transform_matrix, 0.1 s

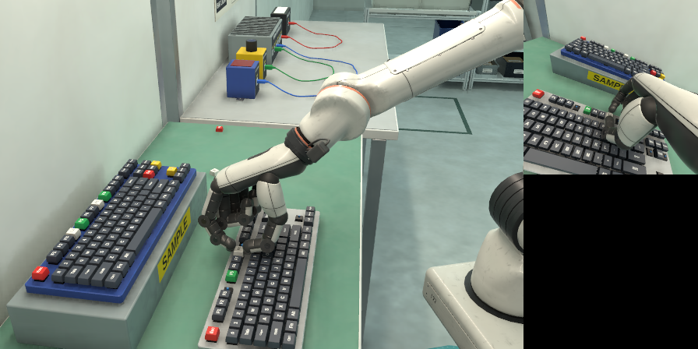R 577 -31 30, 17 22 -96, 89 -45 5, 3, tips 25 48 155, 26 80 157, 9 64 89, -14 61 79, -31 60 72. Camera 680 687 564, -17 -86 -47, -98 20 0
matrix: 0.420 0.892 0.166 0.577 0.866 -0.449 0.223 -0.031 0.273 0.050 -0.961 0.030; gripper: 0.003; thumb: 0.025 0.048 0.155; index: 0.026 0.080 0.157; middle: 0.009 0.064 0.089; ring: -0.014 0.061 0.079; little: -0.031 0.060 0.072

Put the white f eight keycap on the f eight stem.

gripper: 0.006; thumb: 0.025 0.046 0.155; index: 0.026 0.083 0.157; ring: -0.015 0.060 0.080; little: -0.030 0.060 0.072
